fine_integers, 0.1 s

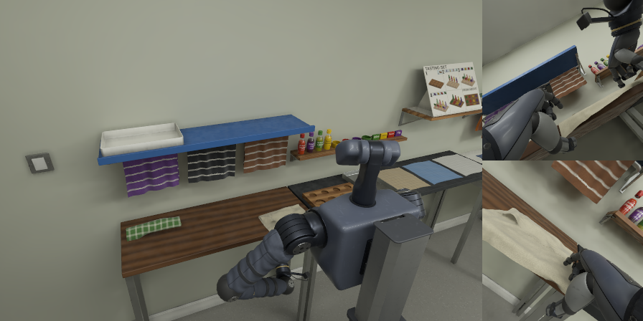R 461 -104 844, 37 9 -92, 92 12 38, 59, tips 15 -3 124, 15 97 125, 7 43 74, -10 40 66, -21 39 59. L 408 101 842, 96 -21 -17, -17 4 -99, 42, tips 15 -7 124, 15 -86 125, 6 -44 74, -10 -40 66, -21 -39 59. Base. Camera -568 616 1816, 84 -29 -45, -32 -95 -1
46136,-10450,84392,18871,21696,4611,5868,1515,-336,12420,1499,9714,12542,655,4350,7438,-1015,4034,6611,-2133,3949,5930,40768,10110,84192,-12132,15016,-12637,4237,1525,-739,12426,1514,-8559,12497,643,-4393,7445,-992,-3987,6599,-2150,-3940,5922,0,0,0

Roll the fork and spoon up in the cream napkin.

46194,-10510,84237,18884,21702,4589,5856,1523,-350,12423,1509,9636,12554,653,4348,7364,-1018,4039,6629,-2105,3950,5929,40783,10107,84202,-12141,15028,-12626,4250,1507,-816,12421,1519,-8519,12496,639,-4329,7395,-999,-3995,6545,-2131,-3942,5930,5,0,5
